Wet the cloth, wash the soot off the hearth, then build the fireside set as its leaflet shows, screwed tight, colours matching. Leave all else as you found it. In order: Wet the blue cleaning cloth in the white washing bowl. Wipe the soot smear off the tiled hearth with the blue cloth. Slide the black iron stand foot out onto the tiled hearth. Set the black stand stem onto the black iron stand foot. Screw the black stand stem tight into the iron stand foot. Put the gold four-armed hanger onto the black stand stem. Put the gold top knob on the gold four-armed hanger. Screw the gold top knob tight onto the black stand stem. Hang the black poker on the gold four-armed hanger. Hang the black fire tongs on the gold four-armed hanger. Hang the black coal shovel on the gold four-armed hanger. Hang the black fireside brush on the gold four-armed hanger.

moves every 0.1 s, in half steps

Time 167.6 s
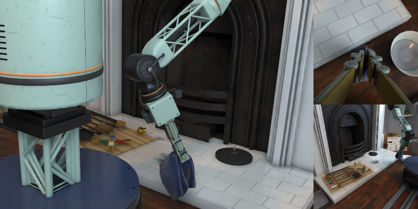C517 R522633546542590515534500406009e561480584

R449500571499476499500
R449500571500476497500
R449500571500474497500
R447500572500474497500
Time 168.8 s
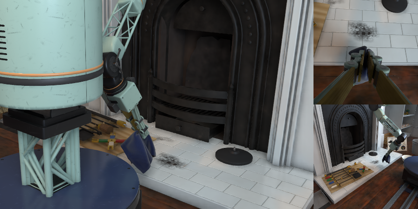C517 R486633596538583540575498433009e482480642

R433498592511478494500
R432498593513480493500
R436498586514482494500
R449498571513486496500
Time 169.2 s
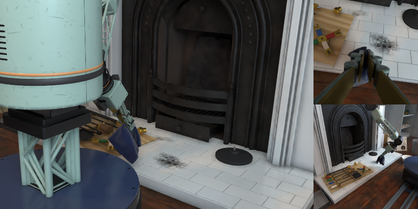C517 R472633615536578551582499443009e452478649

R467498544
R487498518504496501500
hold
hold
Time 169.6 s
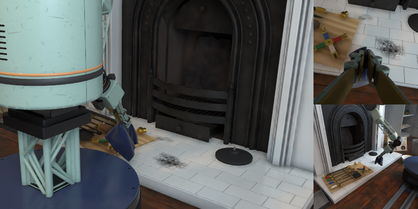C517 R469633619535576554583501445009e445478650

R500500500
hold
hold
hold
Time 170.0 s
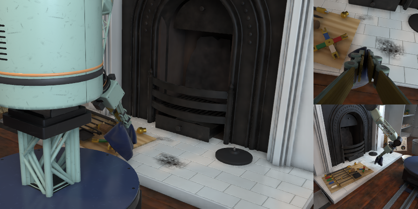C517 R469633619535576554583501445009e446478650

hold
hold
hold
hold
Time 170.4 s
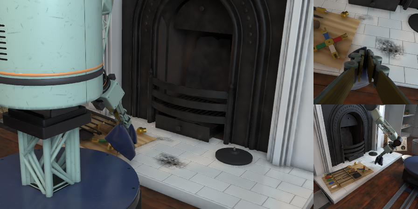C517 R469633619535576554583501445009e446478650

hold
hold
hold
hold
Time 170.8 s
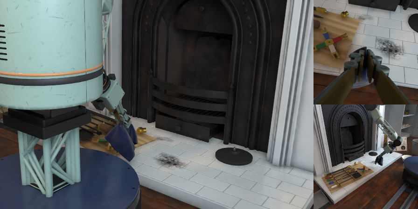C517 R469633619535576554583501445009e446478650

hold
hold
hold
hold
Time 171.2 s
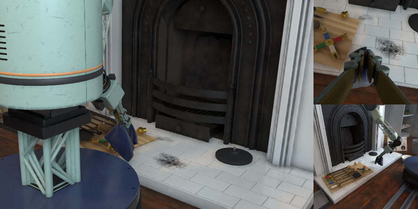C517 R469633619535576554583501445009e446478650

hold
hold
hold
hold
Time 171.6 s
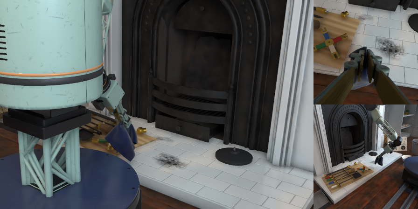C517 R469633619535576554583501445009e446478650

hold
hold
hold
hold
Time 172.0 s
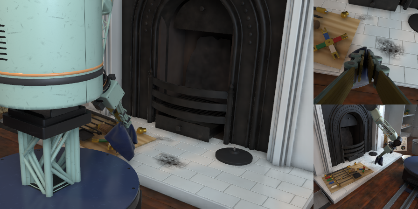C517 R469633619535576554583501445009e446478650

hold
hold
hold
hold
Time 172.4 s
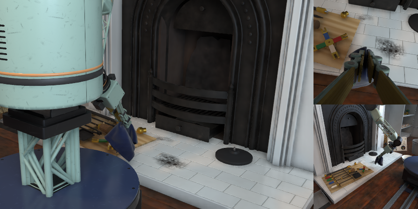C517 R469633619535576554583501445009e446478650

hold
hold
hold
hold
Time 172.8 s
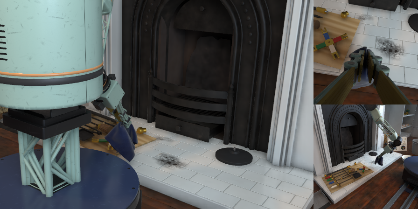C517 R469633619535576554583501445009e446478650

hold
hold
hold
hold
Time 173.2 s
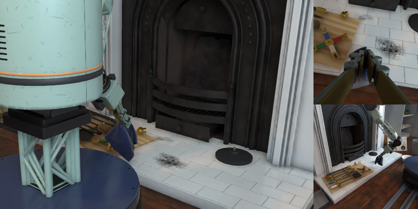C517 R469633619535576554583501445009e446478650

hold
hold
hold
hold
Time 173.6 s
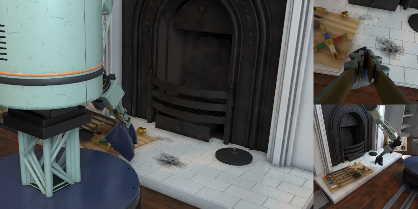C517 R469633619535576554583501445009e446478650

hold
hold
hold
hold
